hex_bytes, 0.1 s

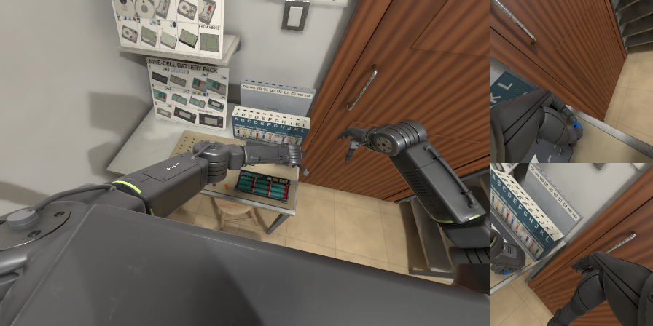R 355 480 341, 0 100 0, 7 0 100, 81, tips 13 -10 103, 18 89 104, 3 89 105, -11 90 102, -24 88 86. L 235 665 377, 0 100 0, -68 0 -73, 4, tips 13 -26 104, 13 -49 106, 6 -37 62, -9 -34 55, -18 -33 49. Base. Head 12 60. Camera 695, 0 87 50, 100 0 0

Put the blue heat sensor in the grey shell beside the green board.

8008008008008008000008008008008008008008008008008008008008008008008057FC7FA800800800FFF8017F47FA80080080080080080080080080080C8007FD800800800800800
